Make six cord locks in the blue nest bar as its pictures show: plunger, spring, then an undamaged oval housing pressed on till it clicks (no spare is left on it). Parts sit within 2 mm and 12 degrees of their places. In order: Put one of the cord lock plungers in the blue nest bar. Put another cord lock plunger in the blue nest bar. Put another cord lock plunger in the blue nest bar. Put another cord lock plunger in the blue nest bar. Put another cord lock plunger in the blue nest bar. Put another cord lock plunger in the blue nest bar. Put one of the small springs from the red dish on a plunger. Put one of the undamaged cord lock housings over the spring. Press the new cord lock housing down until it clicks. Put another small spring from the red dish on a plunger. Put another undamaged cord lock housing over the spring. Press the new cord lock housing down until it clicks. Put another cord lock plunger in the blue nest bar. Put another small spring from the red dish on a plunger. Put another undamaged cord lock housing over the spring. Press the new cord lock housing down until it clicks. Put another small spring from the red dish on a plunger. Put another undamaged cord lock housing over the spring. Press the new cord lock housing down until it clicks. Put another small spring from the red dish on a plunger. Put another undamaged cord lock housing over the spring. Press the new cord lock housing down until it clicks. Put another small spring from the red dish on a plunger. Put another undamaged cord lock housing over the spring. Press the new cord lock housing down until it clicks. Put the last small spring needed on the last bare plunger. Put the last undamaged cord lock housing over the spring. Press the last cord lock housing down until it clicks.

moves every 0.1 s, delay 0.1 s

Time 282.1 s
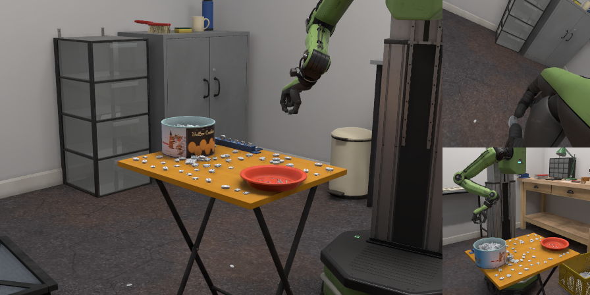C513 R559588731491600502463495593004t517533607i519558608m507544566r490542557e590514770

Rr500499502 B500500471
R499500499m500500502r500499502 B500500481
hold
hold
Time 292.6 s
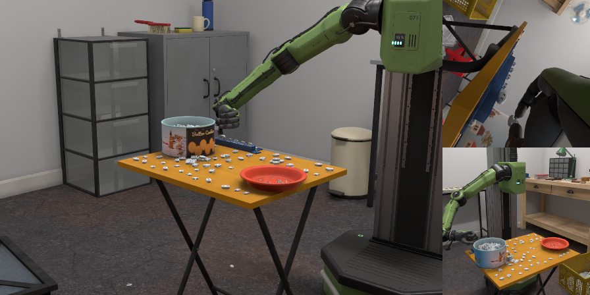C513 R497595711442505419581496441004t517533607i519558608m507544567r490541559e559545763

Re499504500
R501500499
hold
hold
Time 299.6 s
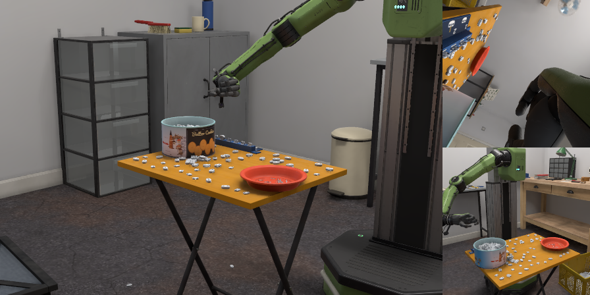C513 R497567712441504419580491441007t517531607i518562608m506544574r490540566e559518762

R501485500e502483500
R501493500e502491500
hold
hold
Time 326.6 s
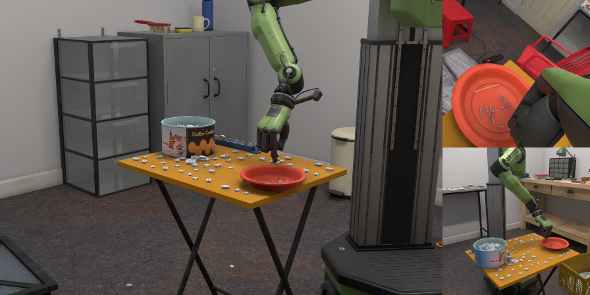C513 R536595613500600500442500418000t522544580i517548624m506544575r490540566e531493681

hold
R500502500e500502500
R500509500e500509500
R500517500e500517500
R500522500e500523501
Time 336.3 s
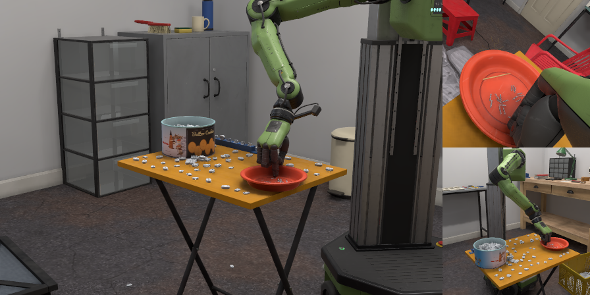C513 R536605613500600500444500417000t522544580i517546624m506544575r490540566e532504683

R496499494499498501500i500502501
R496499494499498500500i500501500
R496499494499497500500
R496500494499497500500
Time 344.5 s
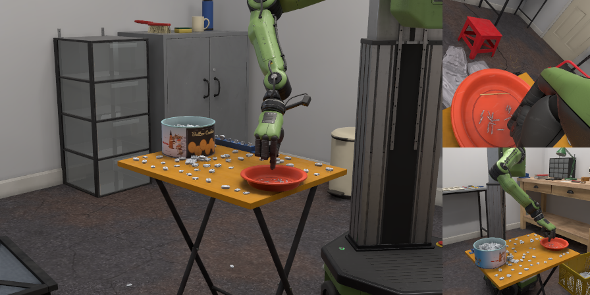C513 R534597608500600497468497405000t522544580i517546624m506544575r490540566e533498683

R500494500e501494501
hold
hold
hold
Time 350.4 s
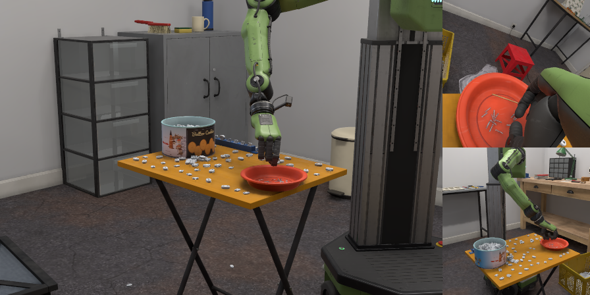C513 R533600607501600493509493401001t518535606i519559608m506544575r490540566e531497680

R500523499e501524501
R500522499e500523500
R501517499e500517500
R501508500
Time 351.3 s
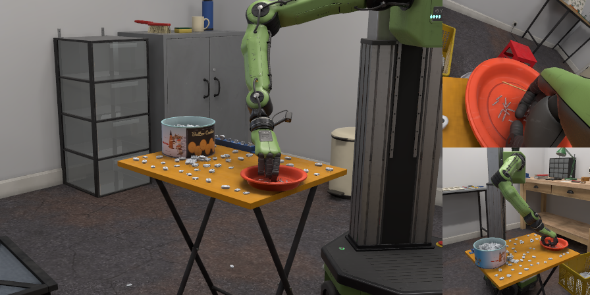C513 R533610606501600493509493401000t518537605i518558608m506544575r490540566e531508680

Rt500503501i501496500
Ri501495500
Ri501495500
Rt500502501
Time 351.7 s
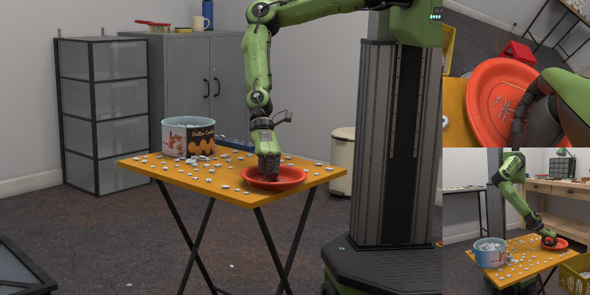C513 R533610606501600493509493401000t518539606i519554607m506543575r490540566e531508680

Rt500502501
Rt500500499i500499500m500500499r500500499
Rt500501499i500498499m500500497r500500497
Ri500497499
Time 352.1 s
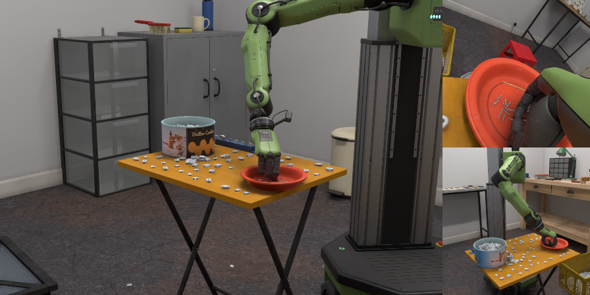C513 R533610606501600493509493401000t518540606i520552607m506544574r490540566e531508680

Rm500500497r500500497
Rm500500497r500500497
hold
Rm500500497r500501498
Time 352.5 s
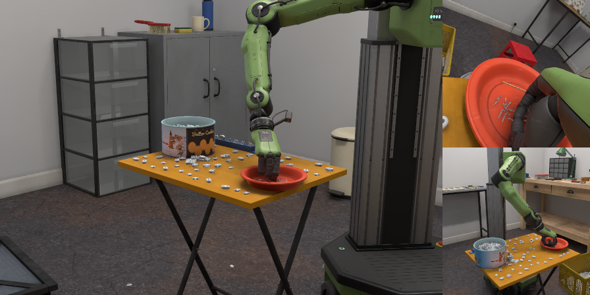C513 R533610606501600493509493401000t517539605i519552607m506544570r490540562e531508680

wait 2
R500500501
R500495501e501495502
R500486501e501487502
R500477501t500503499m500500499r500500499e500478499
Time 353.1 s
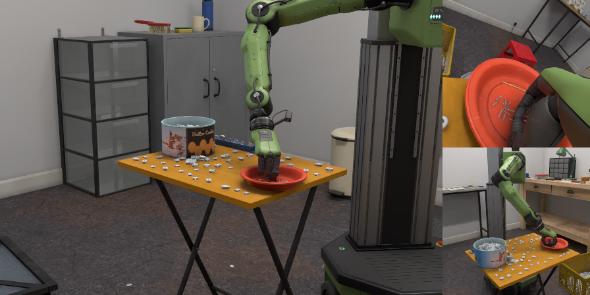C513 R533609606501600493509493401000t517539606i519551608m506544568r490541560e531507680

R500471501e498471495
R500472501e498472495
R500475501e500476499
R501475502e500477500
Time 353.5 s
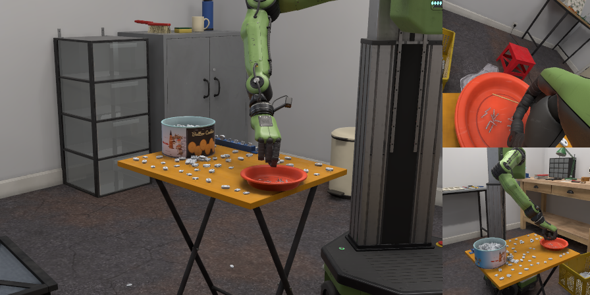C513 R533599606501600494509494401000t517540606i519552608m506544567r490541559e531496679

R501475502e500477500
R500478502e501481503
R500486501e503490507
Re502497504
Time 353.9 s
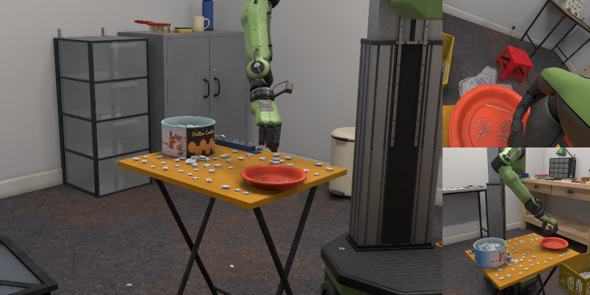C513 R533589606501600494509494401000t517540606i519552608m506544567r490541559e531487679

hold
hold
hold
hold
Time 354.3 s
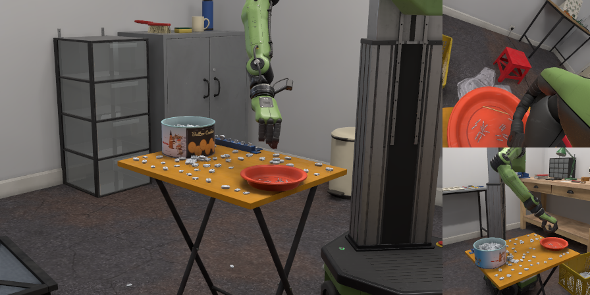C513 R533588606501600493509493401000t517540606i519552608m506544567r490541559e531486680

R500499501
R500497500e500498501
R500495500e501496502
hold
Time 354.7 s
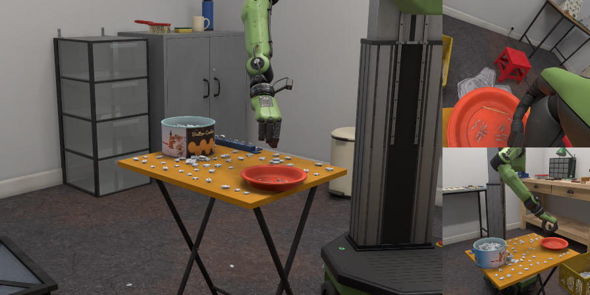C513 R533587606501600493509493401000t517540606i519552608m506544567r490541559e531485680

hold
hold
hold
B500500497
B500500489
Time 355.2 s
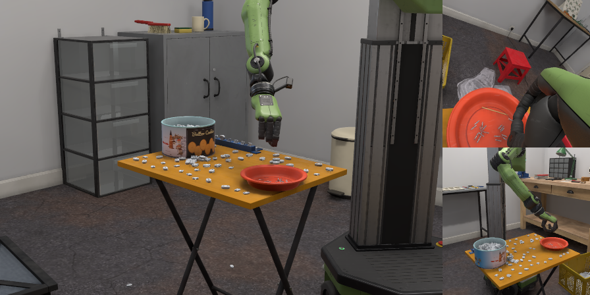C513 R533587606501600493509493401000t517540606i519552608m506544567r490541559e531485680

B500500476
B500500462
B500500450
R499500501 B500500441
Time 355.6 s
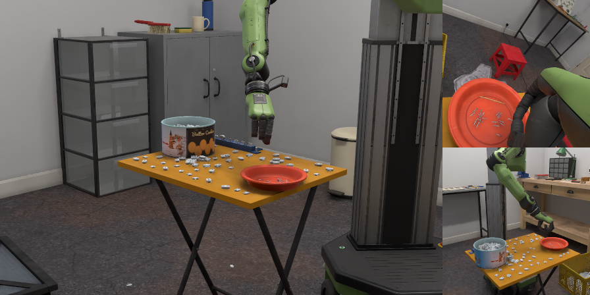C513 R528586614500600493502493400000t517540606i519552608m506544567r490541559e531485688

B500500433
R500500501 B500500427
B500500423
B500500422
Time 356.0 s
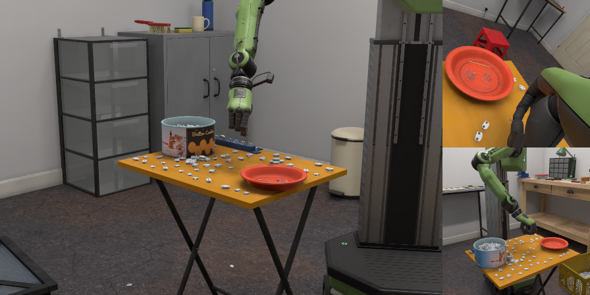C513 R514587640499600493483493402000t517540606i519552608m506544567r490541559e532484712

R500500500 B500500425
B500500429
B500500436
B500500444
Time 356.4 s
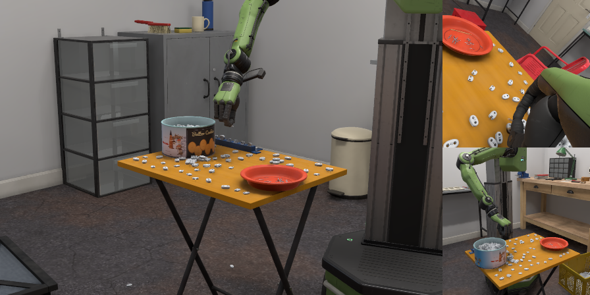C513 R506587672498600493462493408000t517540606i519552608m506544567r490541559e539485738

B500500455
B500500467
R500499498 B500500480
hold
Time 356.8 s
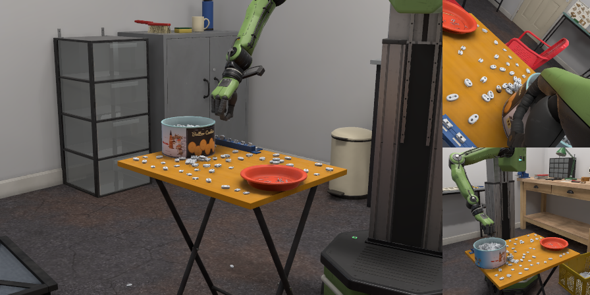C513 R504587693497600494449493414000t517540606i519552608m506544567r490541559e546485754

R501499498
R501500499
hold
hold
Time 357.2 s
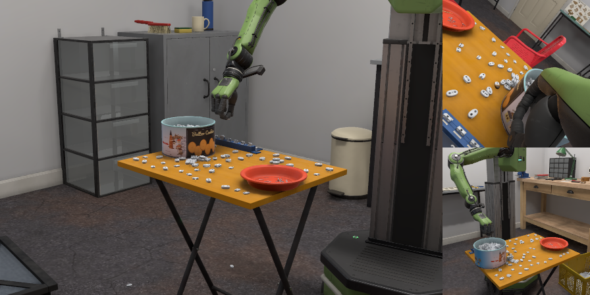C513 R504586695497600494448493415000t517540606i519552608m506544567r490541559e547484755

R500499499500498501500
R500499497499495502500
R500497496498492503500
R500497496498490504500
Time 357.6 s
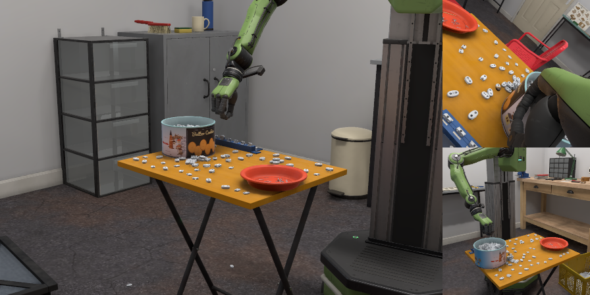C513 R504586694495600493453491412000t517540606i519552608m506544567r490541559e547485755

R499497497498489505500
R499498498498488506500
R498498499497488507500
R497499500497488507500
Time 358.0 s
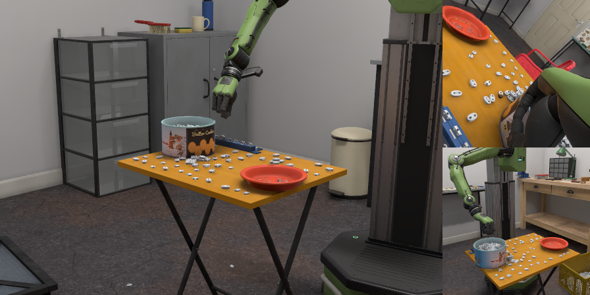C513 R503585693489599489469486406000t517540606i519552608m506544567r490541559e547486755

R497500501497489507500
R498500502496490508500
R497500503496490508500
R498500504497490509500
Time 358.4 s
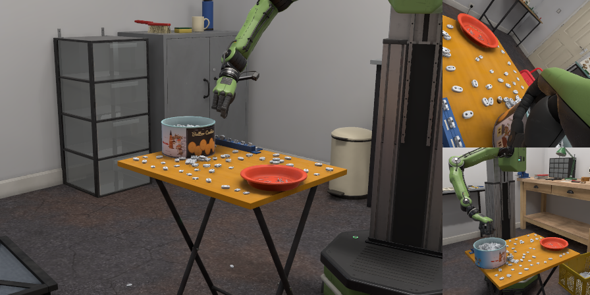C513 R502585693480596481486478403000t517540606i519552608m506544567r490541559e549489756

R497501504497491509500
R497501505496492509500
R497500506496492509500
R497500506496492510500
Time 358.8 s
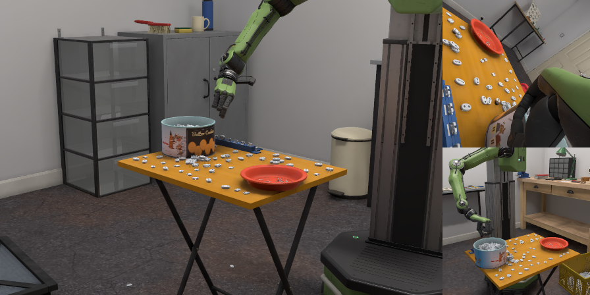C513 R500585695471592473503473404000t517540606i519552608m506544567r490541559e552493756

R497500505496492510500
R498499506496492511500
R498499506497492511500
R497498506497493511500
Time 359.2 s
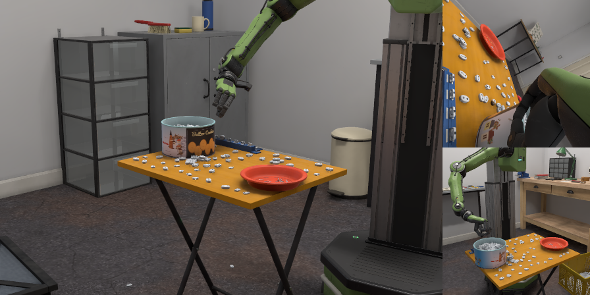C513 R499585697461585464519469407000t517540606i519552608m506544567r490541559e554497756

R497498506496493511500
R497498506496493512500
R497498507496493512500
R497497507496493512500
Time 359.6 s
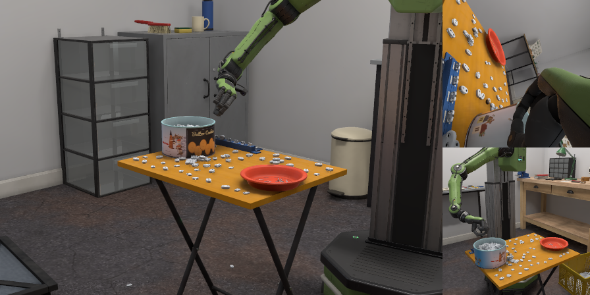C513 R497583699452575455534469411000t517540606i519552608m506544567r490541559e556500756

R498496507496493512500
R498496507496494512500
R498496507495494513500
R498495507496494513500
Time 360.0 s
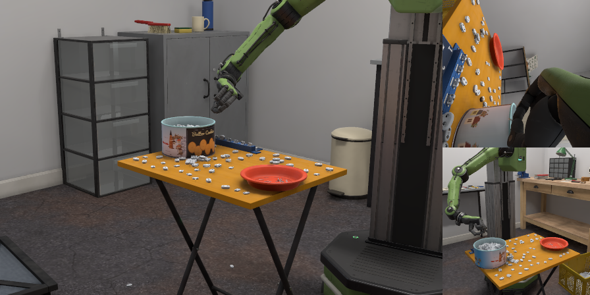C513 R496581702444563446548471417000t517540606i519552608m506544567r490541559e557504755

R499494507496494513500
R499494507496495514500
R500494507495495514500
R500492507495495514500
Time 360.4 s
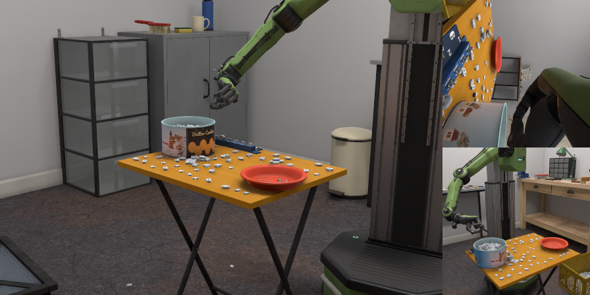C513 R495578705437547438559478423000t517540606i519552608m506544567r490541559e558507753

R501492507496495514500
R501492508496496514500
R501491508495496515500
R501490507496496515500
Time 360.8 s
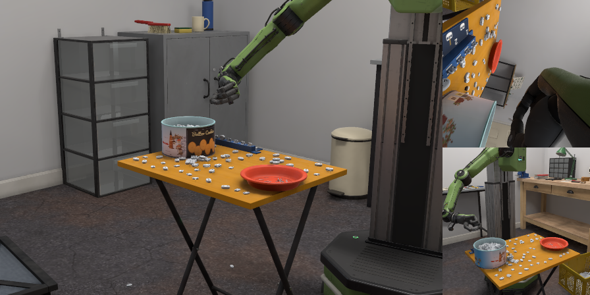C513 R495574708433529431568486428000t517540606i519552608m506544567r490541559e559509751

R502491506496496513500
R502492505497497511500
R502494504497498508500
R501495503498499506500
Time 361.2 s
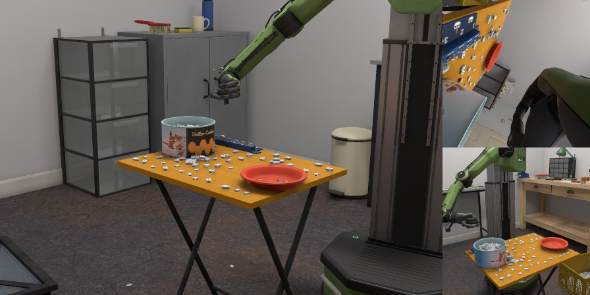C513 R496570710433513427573496432000t517540606i519552608m506544567r490541559e559511750

hold
hold
hold
R500501500
R500506500e500507500
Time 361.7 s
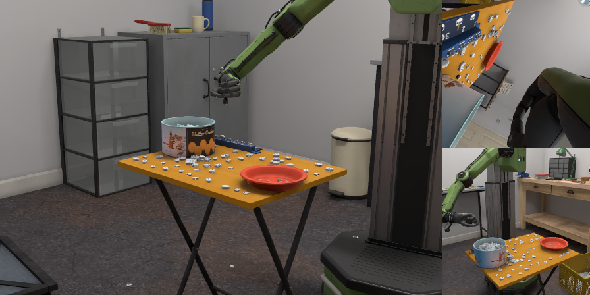C513 R496569711433510426574498433000t517540606i519552608m506544567r490541559e559512749

R500514500e500515500
R500522500e501522500
R500527500e502525500
R500528500e502525500
